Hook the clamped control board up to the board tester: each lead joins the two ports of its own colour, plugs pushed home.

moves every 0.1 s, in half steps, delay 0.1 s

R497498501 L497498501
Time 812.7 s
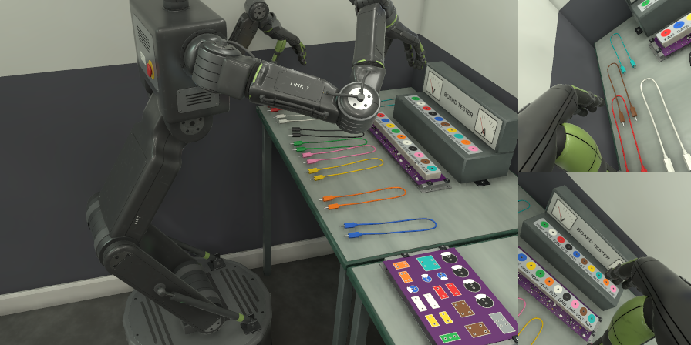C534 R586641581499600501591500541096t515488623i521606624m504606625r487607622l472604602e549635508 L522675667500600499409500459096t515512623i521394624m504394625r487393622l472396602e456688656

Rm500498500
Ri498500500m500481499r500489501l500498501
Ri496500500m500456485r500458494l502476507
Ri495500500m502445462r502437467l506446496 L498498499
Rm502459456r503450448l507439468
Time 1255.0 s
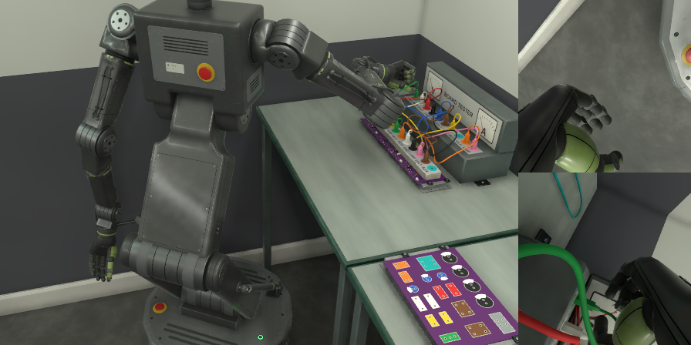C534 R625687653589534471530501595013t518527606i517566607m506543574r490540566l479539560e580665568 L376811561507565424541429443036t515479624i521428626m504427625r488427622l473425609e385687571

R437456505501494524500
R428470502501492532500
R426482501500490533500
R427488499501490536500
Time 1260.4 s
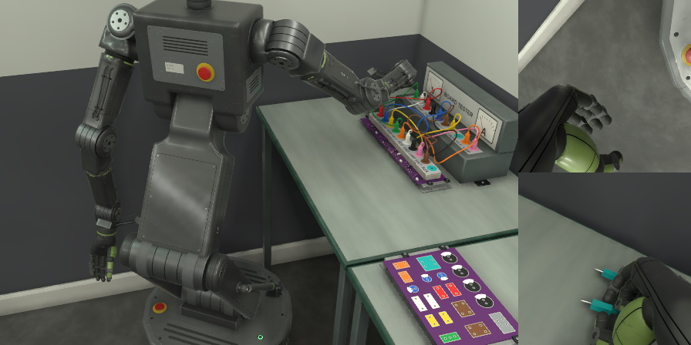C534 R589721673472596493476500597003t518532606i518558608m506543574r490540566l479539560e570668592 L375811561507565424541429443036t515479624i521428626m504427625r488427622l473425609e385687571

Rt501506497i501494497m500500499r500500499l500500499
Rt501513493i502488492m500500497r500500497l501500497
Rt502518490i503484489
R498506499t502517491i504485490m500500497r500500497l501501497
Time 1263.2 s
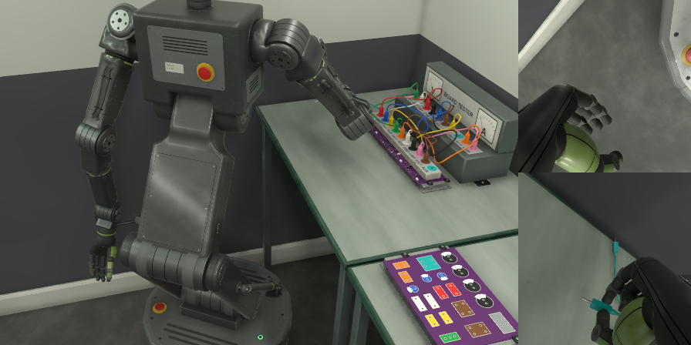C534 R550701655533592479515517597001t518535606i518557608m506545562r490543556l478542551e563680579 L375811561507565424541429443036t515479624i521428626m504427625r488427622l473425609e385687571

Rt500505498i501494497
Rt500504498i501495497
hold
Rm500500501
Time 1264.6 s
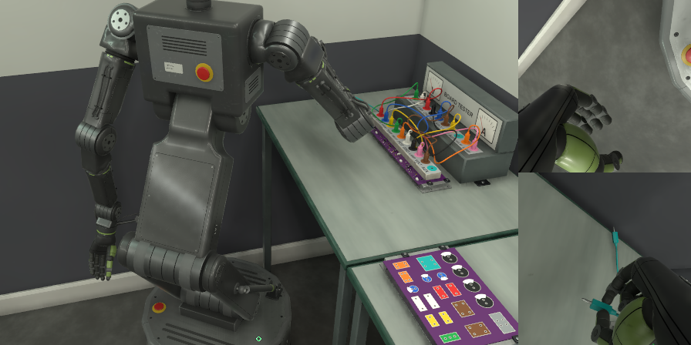C534 R553701649531592477520517596002t518534606i518557608m506545563r490543556l478542551e562680570 L374811564503565424538429441036t515479624i521428626m504427625r488427622l473425609e383687574

B482504443
B479505435
B478506428
B476506424
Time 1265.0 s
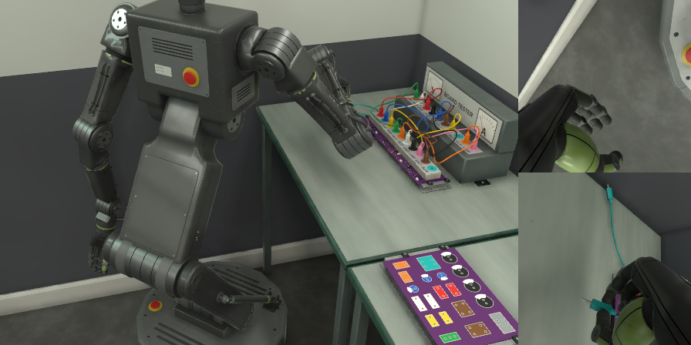C534 R561701624527592472537517591002t518534606i518557608m506545563r490543556l478542551e554680543 L369811572489565425527429435036t515479624i521428626m504427625r488427622l473425609e379687581

B476506424
B476506423
B477506426
B478506430
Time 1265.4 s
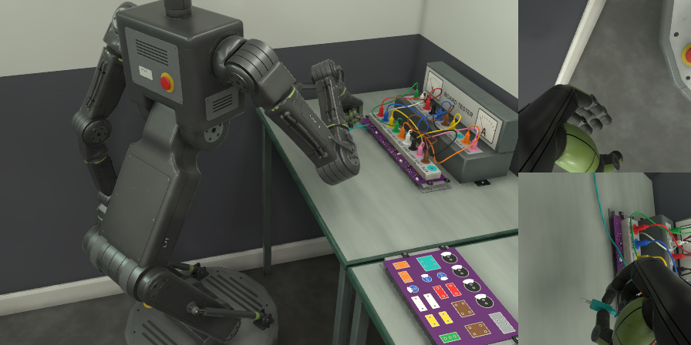C534 R563701591520592467557517581002t518534606i518557608m506545563r490543556l478542551e538680514 L364811584473565429511429430036t515479624i521428626m504427625r488427622l473425609e377687591

B480505437
R501500503498500499500 B483504446
R503500502 B486503455
B490503466
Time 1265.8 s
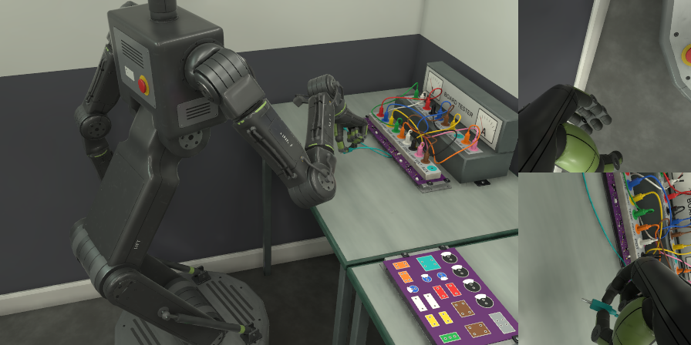C534 R559701566514592463570517569002t518534606i518557608m506545563r490543556l478542551e523680496 L363811595460565435499429429036t515479624i521428626m504427625r488427622l473425609e376687598

B494502479
B497500492
hold
hold
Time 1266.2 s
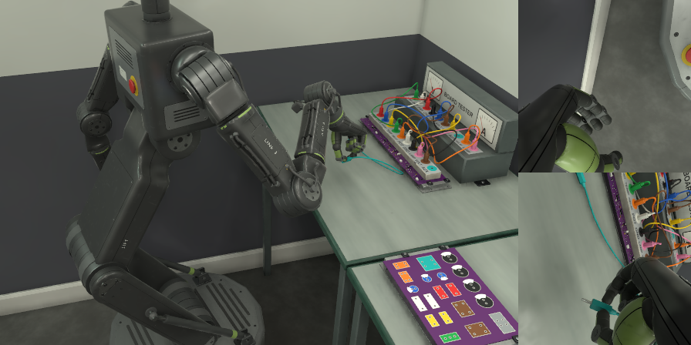C534 R558701558512592462574517565002t518534606i518557608m506545563r490543556l478542551e519680492 L363811598457565438495429430036t515479624i521428626m504427625r488427622l473425609e376687600

hold
hold
hold
R513492501496498495500
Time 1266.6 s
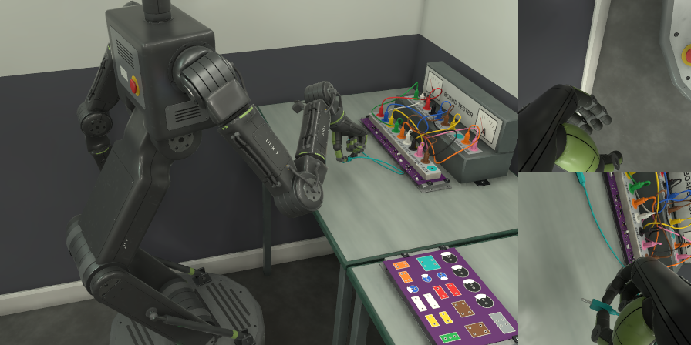C534 R558701558512592463574517565002t518534606i518557608m506545563r490543556l478542551e519680492 L363811598457565438495429430036t515479624i521428626m504427625r488427622l473425609e377687599

R529486502493496489500
R544480505491494485500
R555474507488492481500
R567468507484490476500
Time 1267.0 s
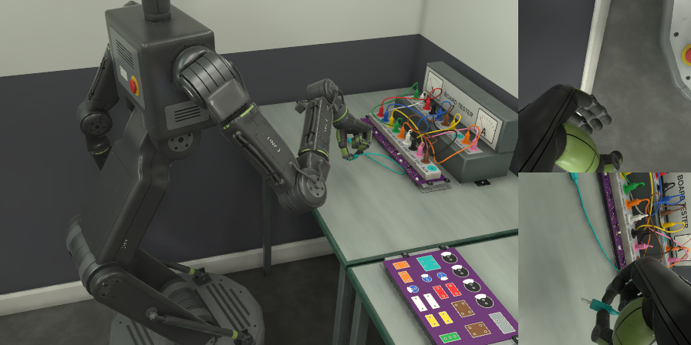C534 R565698559521588458573514567002t518534606i518557608m506545563r490543556l478542551e523677494 L363811598457565438495429430036t515479624i521428626m504427625r488427622l473425609e376687599

R574466507482490472500i501494497
R577464506483490470500t500506498i501493496
R579466505483488470500t501507497i502492495
R585476504483488470500t501508497i502491495
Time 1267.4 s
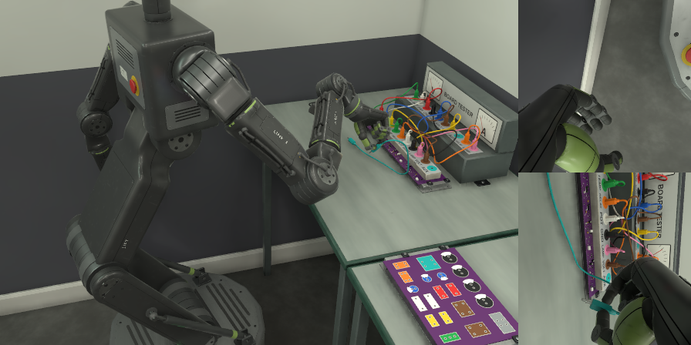C534 R582690560542576450570508571002t518534606i518557608m506545563r490543556l478542551e530671496 L363811598457565438495429430036t515479624i521428626m504427625r488427622l473425609e376687599

R587486505482488469500t501509496i502490494
R587492505482488469500t501510495
R588498506483488470500
R586504507482488472500i502490494
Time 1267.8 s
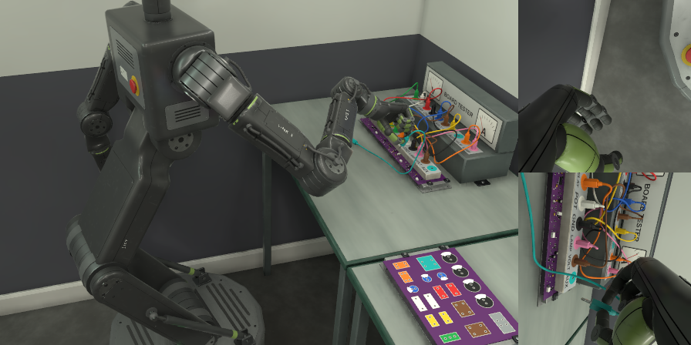C534 R602686561561557445565503576001t518534606i519556608m506545563r490543556l478542551e533668498 L363811598457565438495429430036t515479624i521428626m504427625r488427622l473425609e376687599

R578510507484490473500
R560528507490492479500
R539544506494494487500
R521546504497496493500
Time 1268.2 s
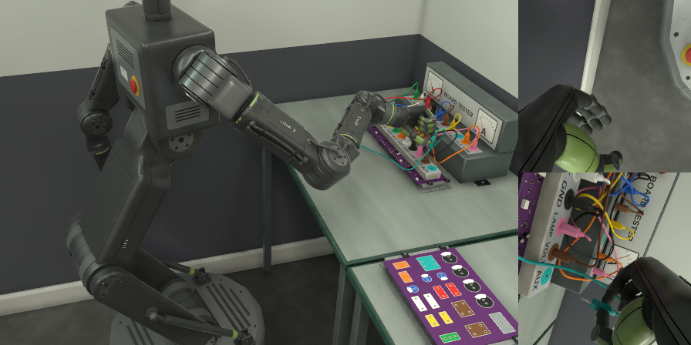C534 R617688562572541444561501579001t518534606i519556608m506545563r490543556l478542551e534667502 L363811598457565438495429430036t515479624i521428626m504427625r488427622l473425609e376687599

R511536502498498496500t500508497i502491495
R503520502t500505498i502494496m500500499
Ri501495498
hold
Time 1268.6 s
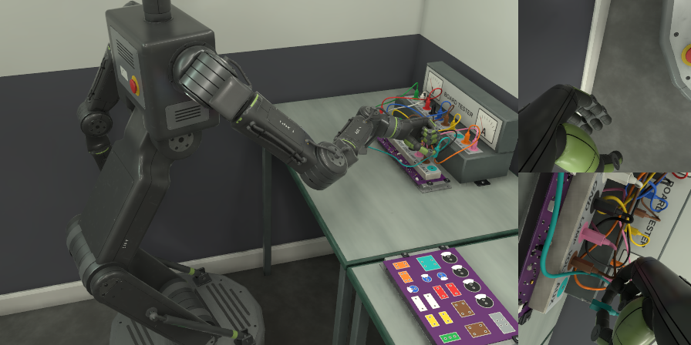C534 R620696563574537444560500580002t518534606i519556608m506545563r490543556l478542551e533669504 L363811598457565438495429430036t515479624i521428626m504427625r488427622l473425609e376687599

hold
Rm500500501
hold
hold
hold
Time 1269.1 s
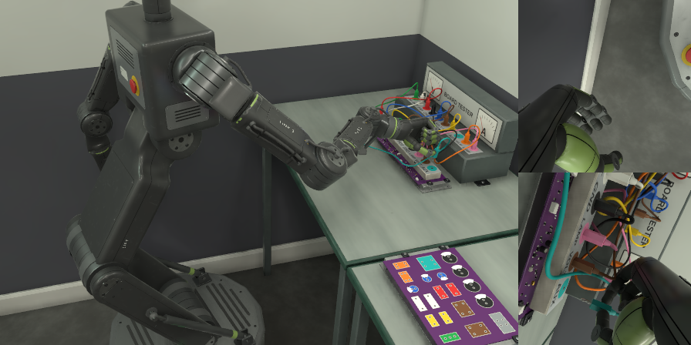C534 R620696563574537444560500580002t518534606i519556608m506545563r490543556l478542551e533669504 L363811598457565438495429430036t515479624i521428626m504427625r488427622l473425609e376687599

R500500500t500508497i501492496r500500501l500500501
R499504502498498496500t501510496i502490495
R498510503497498493500t501510495
R500512504497500493500i502490494r500501499
R501510503497500493500t500511494i501489493e501500506
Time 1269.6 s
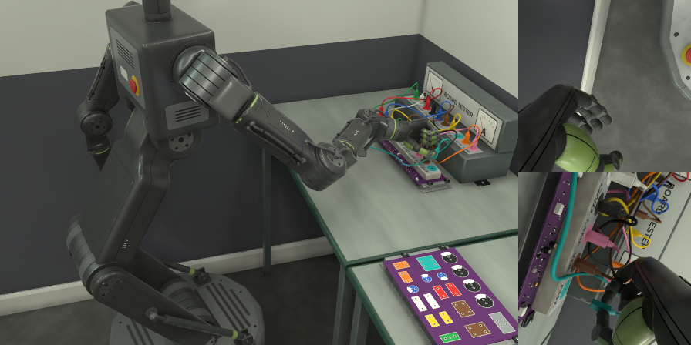C534 R620697563576534444560499580001t518535607i520556609m506545563r490543557l478542551e532670505 L363811598457565438495429430036t515479624i521428626m504427625r488427622l473425609e376687599

R499510502497500493500t501513493i502487492l500500499
R499510502497500493500t501515492i503486491
R498512503499500494500t502516490i504484489
R499512502t502518489i504482488
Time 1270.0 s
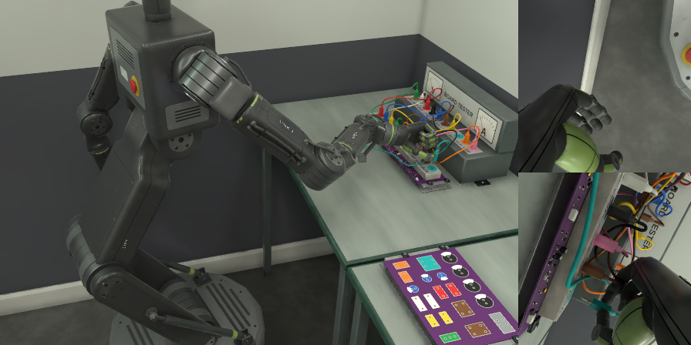C534 R620700563577530443560498580001t518535607i518556609m506545563r490543555l478542551e532671506 L363811598457565438495429430036t515479624i521428626m504427625r488427622l473425609e376687599

R500512500498500499500t502520488i504481486
R500510500
R499508502
R497508501
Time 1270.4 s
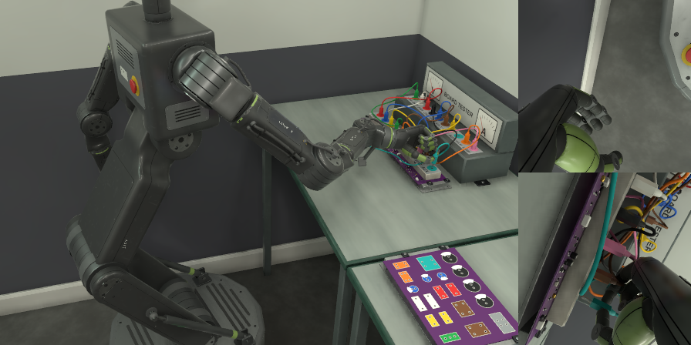C534 R620702564577529443560497580000t518536606i519557609m506545563r490543555l478542551e531671507 L363811598457565438495429430036t515479624i521428626m504427625r488427622l473425609e376687599

R497508501
R499508502
R499508502
R499508502
